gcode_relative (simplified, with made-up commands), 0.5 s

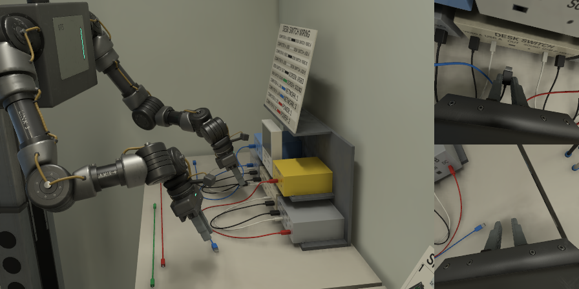R 536 -263 909, 43 0 -91, 0 -100 0, 22. L 600 199 871, 41 7 -91, 18 -98 0, 19. Base. Camera 698 -1356 1486, -11 95 -29, 99 10 -5

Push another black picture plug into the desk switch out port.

T2 G91 G1 X39.2 Y8.3 Z-20.2 A-0.2 B-0.1 C0.7 S0.3
